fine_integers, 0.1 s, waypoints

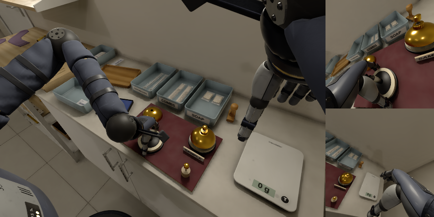R 500 -245 1205, 0 0 -100, 100 0 0, 96, tips 15 -12 123, 21 106 124, 4 106 125, -13 107 122, -28 104 102. L 458 29 890, 0 0 -100, -88 -48 0, 96, tips 15 11 123, 24 -105 124, 6 -105 125, -10 -40 66, -21 -39 60. Camera 265 -272 1409, 46 52 -72, 71 -70 -5
50036,-24530,120485,-22210,-22207,1,9600,1494,-1203,12307,2111,10564,12424,395,10632,12533,-1254,10667,12163,-2814,10435,10223,45810,2888,89032,26980,-16084,32,9600,1514,1100,12334,2366,-10504,12425,599,-10514,12532,-1000,-4006,6610,-2118,-3890,5975

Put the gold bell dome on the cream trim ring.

50020,-24492,120493,-22260,-22156,0,9600,1492,-1200,12307,2112,10562,12425,393,10631,12533,-1256,10666,12164,-2815,10434,10224,45810,2872,90032,27025,-15965,-72,9600,1520,1112,12330,2356,-10593,12428,597,-10493,12535,-1006,-4021,6566,-2090,-3880,5969
